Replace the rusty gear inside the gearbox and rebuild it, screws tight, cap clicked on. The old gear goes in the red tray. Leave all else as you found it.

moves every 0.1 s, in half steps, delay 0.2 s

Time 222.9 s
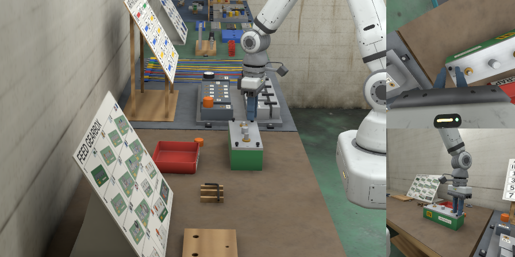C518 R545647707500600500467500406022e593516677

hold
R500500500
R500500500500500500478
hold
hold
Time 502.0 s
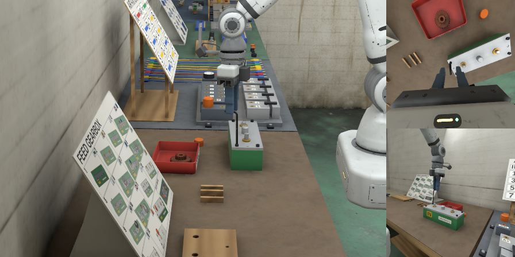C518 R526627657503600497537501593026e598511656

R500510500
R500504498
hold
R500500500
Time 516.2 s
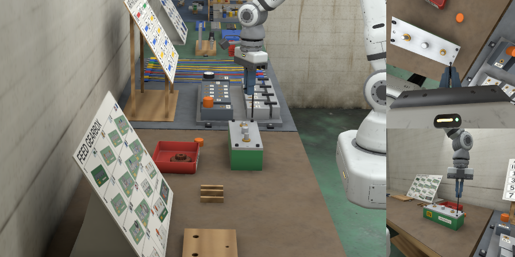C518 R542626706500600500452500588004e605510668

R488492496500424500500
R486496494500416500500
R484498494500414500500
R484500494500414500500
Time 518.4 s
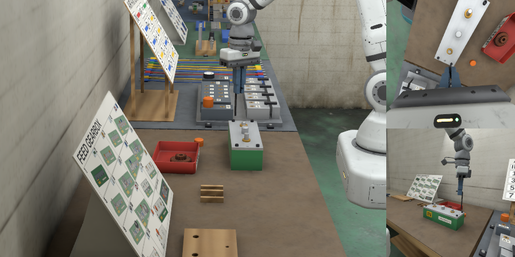C518 R533626704500600500414500449004e599512669

R500514502
R500516500
R500514500
R500510498
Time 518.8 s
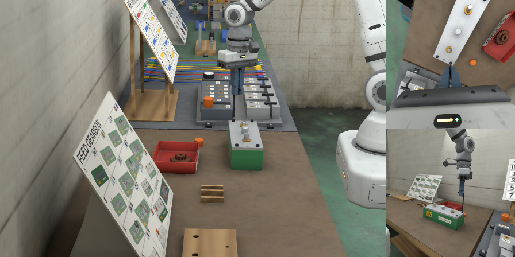C518 R533628705500600500414500449004e597513670

R500506500
hold
hold
R498500500500508502500
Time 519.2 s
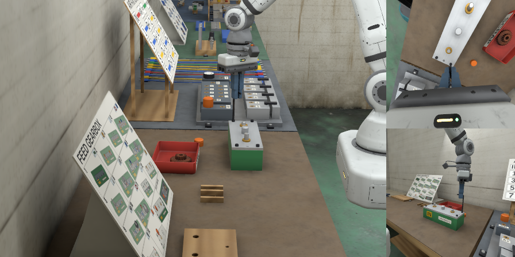C518 R533630705500600500414500449004e596513671

R498500498500520502500
R496500498500530500500
R494500498500538500500
R494500498500544500500
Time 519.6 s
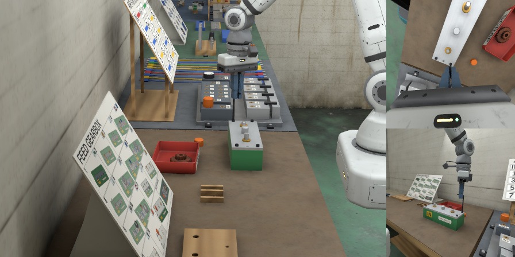C518 R532630704500600500409500458004e596513671

R494500498500544500500
R494500500500544500500
R494500500500546500500
R494500500500546500500
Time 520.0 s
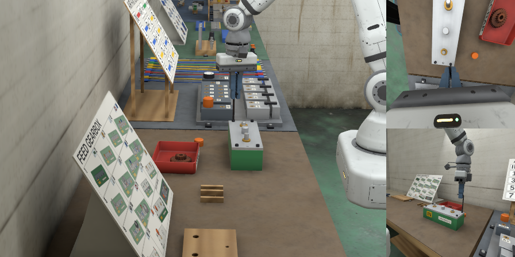C518 R531630704500600500401500487004e595513671

R492500500500546500500
R492500500500546502500
R492500502500546502500
R492500502500546500500
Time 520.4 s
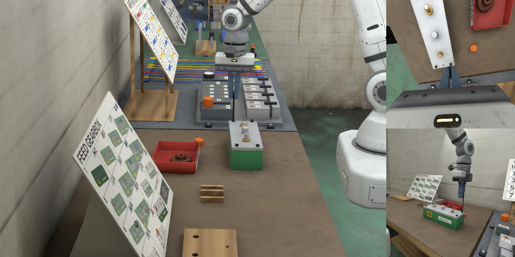C518 R530630704500600500402500520004e595514671

R492500502500546500500
R494500502500538502500
R494500502500528502500
R496500500500518500500
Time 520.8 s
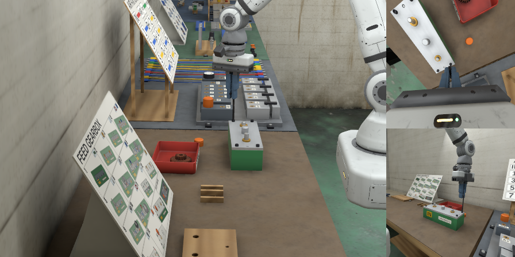C518 R529630705500600500413500549004e594514671

R496500500500510500500
hold
hold
R498500502500516500500
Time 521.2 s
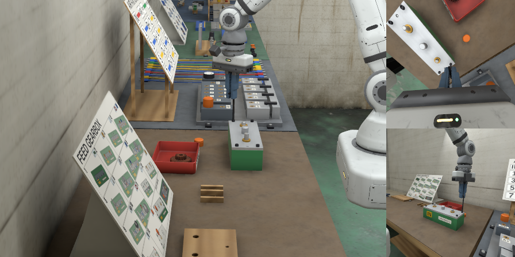C518 R529630705500600500417500556005e594514671

R498500502500530500500
R498500504500544500500
R496500506500554500500
R494500508500560500500
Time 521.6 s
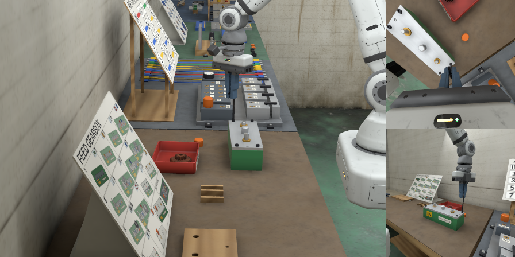C518 R529630705500600500425500566006e594514672

R494500508500562500500
R494500510500562500500
R494500510502560500500
R494500510502550500500
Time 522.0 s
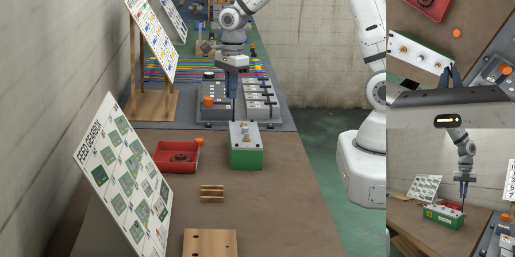C518 R528630706500600500457500590009e593514672

R496500510500538502500
R496500508500524502500
hold
hold
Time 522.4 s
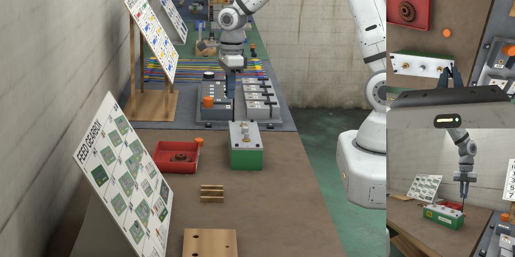C518 R528630707500600500484500599011e593515672

R498500504500494500500
R498500502500480500500
R500500498500464500500
R502500496500452500500
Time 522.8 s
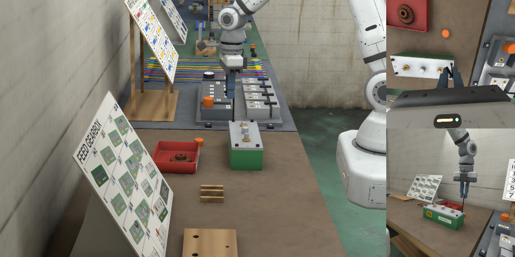C518 R528630707500600500480500598010e593515672

R502500496500458500500
R502500496500470500500
R502496498500486500500
R500490498500496500500
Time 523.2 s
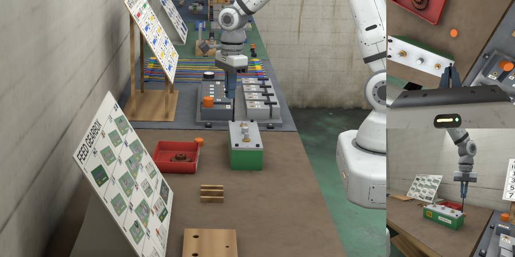C518 R528630706500600500450500587004e593514672

R500484500
R500480500
R502482496500496500500
R504482488500490500500
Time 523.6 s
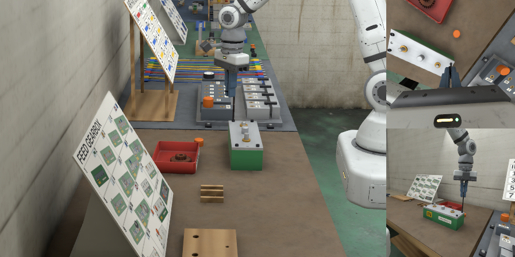C518 R528628706500600500446500584004e595514671

R508480468500478500500
R510480448500468500500
R515482430500464500500
R517484418500464500500
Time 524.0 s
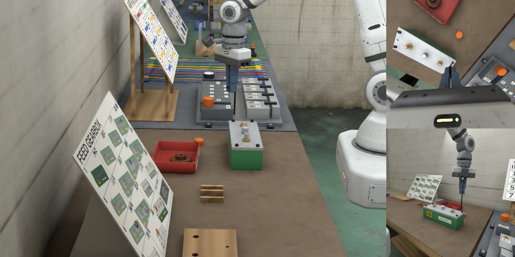C518 R529624701500600500437500577004e599511667

R519486412500462500500
R519488410500462500500
R519492410498462498500
R519494410498462498500
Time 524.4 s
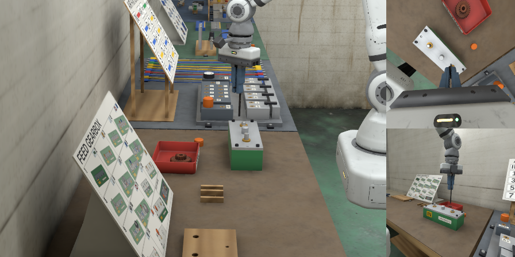C518 R533620683499600501417499556004e608509660

R519498410498462500500
R519500412498464500500
R517506424498464500500
R513514440498466500500
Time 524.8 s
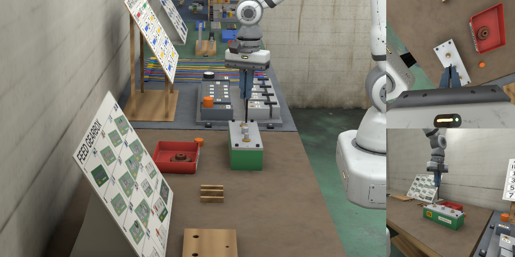C518 R537620663500600501405500531004e614508655

R508520462498474500500
R504522480500484500500
R500522492
R500516498
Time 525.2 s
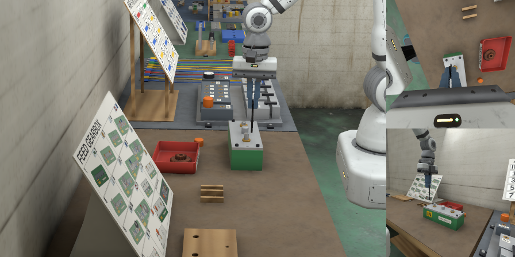C518 R540623652500600500400500509004e613508654

R500508500
hold
hold
hold
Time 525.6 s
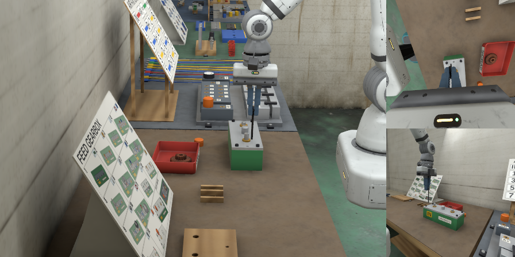C518 R540626652500600500400500508004e611508654

hold
R508500500
R516500500
R520500500
R518502500
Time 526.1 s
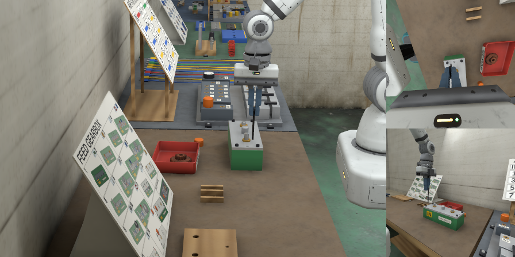C518 R541626652500600500400500508004e613508654

R510506500
R504510500
R500512500
R500510500
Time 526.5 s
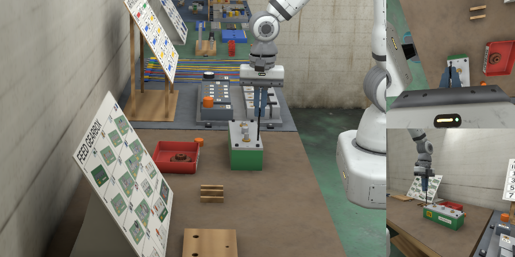C518 R544627652500600500400500508004e614507654

R500510500
R500510500
R500508500
hold
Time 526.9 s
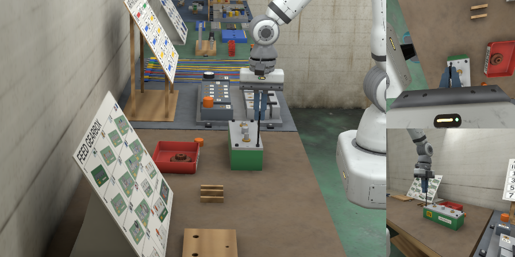C518 R544629652500600500400500508004e612508654

hold
hold
R500508500498508500500
R498508500498518500500
R496508500500530498500
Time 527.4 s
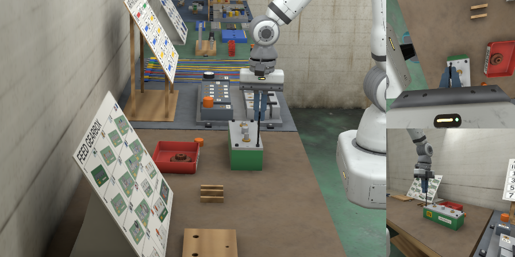C518 R544629652499600500401499510004e612508654

R494508500500540498500
R494506502498544500500
R496506502498544500500
R496508502498544500500
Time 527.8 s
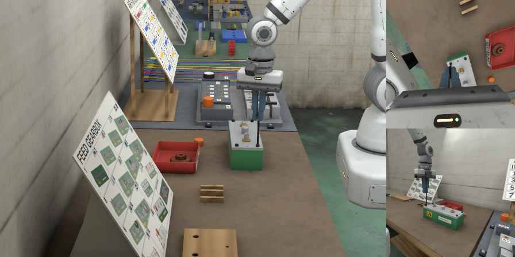C518 R543629652500600500407500536004e611508654

R496508502500544500500
R496506504500544500500
R496506504500544500500
R496508504498546500500
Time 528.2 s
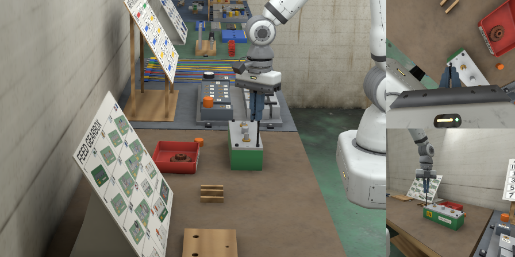C518 R542629652500600500423500564004e610508654

R496508506498544500500
R496506506500544500500
R498508504500544500500
R498508504500536500500
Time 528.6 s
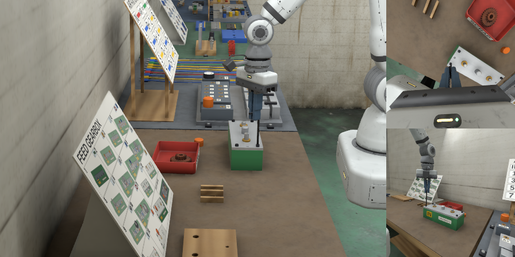C518 R541629653500600500448500586004e609508654

R500506502500524500500
R500506502500514500500
hold
hold
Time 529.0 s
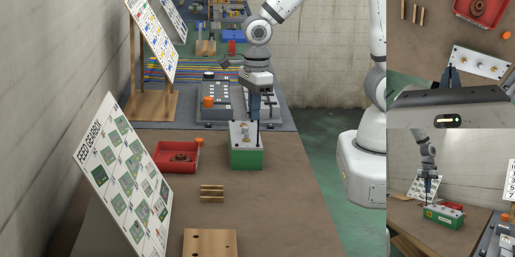C518 R540629654500600500466500594004e609508654

R500502500
R500498500
R500492500
R500488500
R502488500500494500500
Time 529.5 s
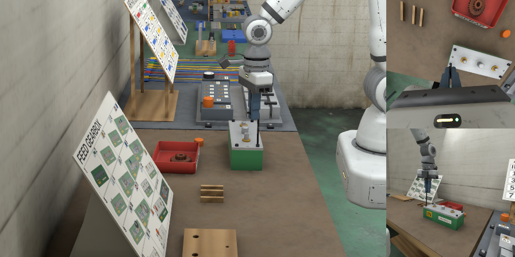C518 R540629654500600500466500594004e610508654

R502492500500484500500
R502494498500462500500
R502496498500442500500
R502496498500428500500
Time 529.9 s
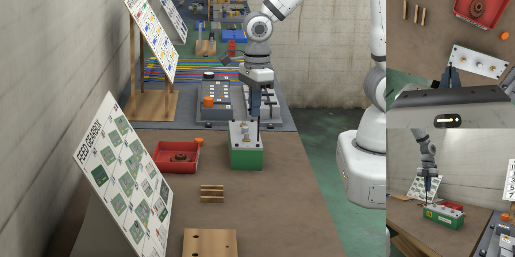C518 R541627654500600500458500591004e611508654

R504496496500422500500
R504498496500418500500
R504498496500418500500
R504498496500418500500
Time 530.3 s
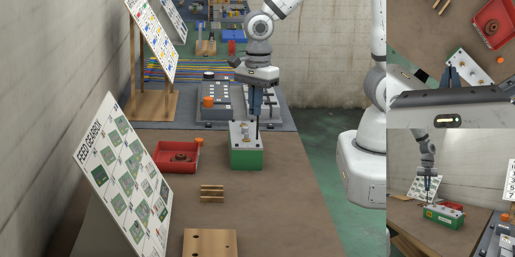C518 R541626653500600500417500555004e613508654

R504500496500418500500
R504500498500424500500
R504500498500434500500
R502498498500454500500
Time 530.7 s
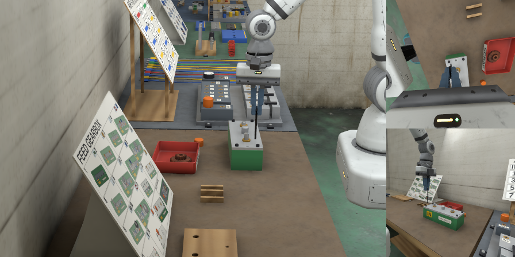C518 R542626653500600500400500496004e613508654

R500498500500476500500
R500500500500490500500
hold
hold
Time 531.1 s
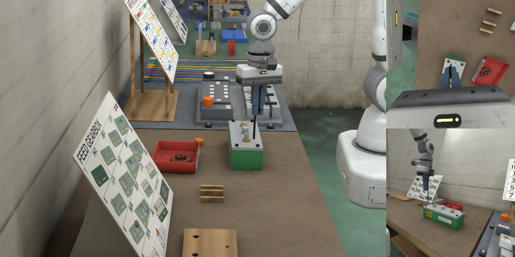C518 R542626652500600500405500468004e614507654

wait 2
R506500500
R510500498
R514500496
R512502496
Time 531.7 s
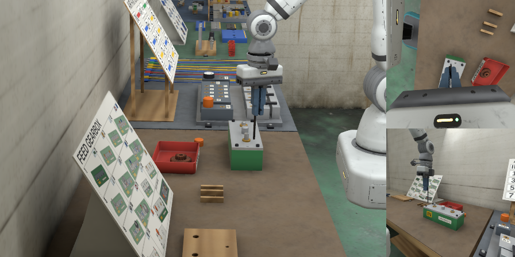C518 R543626652500600500406500467004e615507654

R508506498
R502510500
R500510500
R500510500
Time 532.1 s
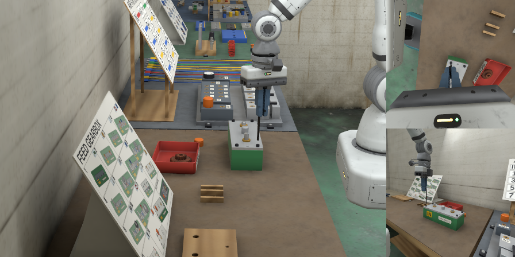C518 R545627652500600500406500467004e615507654

R500510500
R500510500
R500508500
R500506500
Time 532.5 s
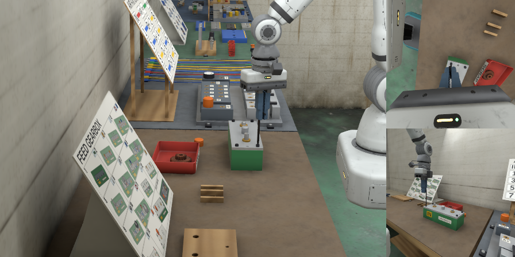C518 R545629652500600500406500467004e613508654

hold
hold
R498506500500508500500
R498506500500520500500
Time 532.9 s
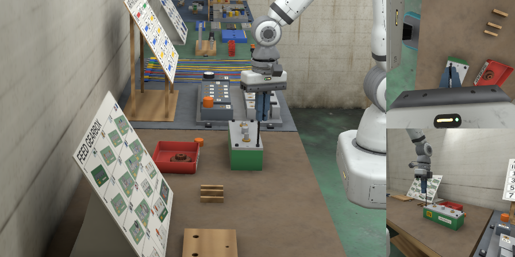C518 R545629652500600500406500467004e613508654

R496506500500530500500
R496506500500540500500
R494506500500544500500
R494506500500544500500
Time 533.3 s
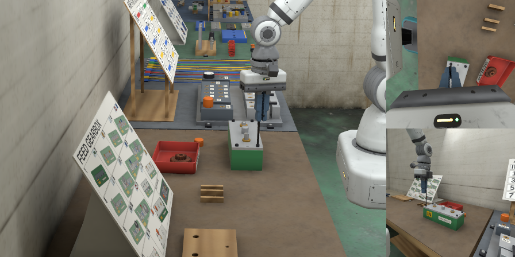C518 R545629651500600500401500483004e613508654

R494506500500544500500
R494506500498544500500
R494506502498544500500
R494506502498544500500
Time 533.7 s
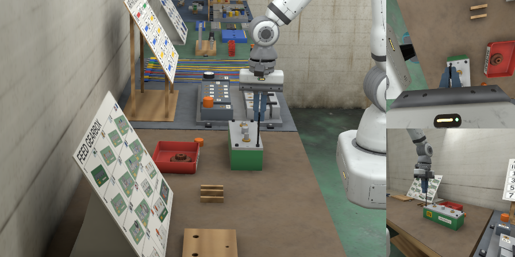C518 R543629651500600501401500516004e612508654

R494504502500544500500
R494504502500544500500
R494500502500544500500
R494500502500542500500
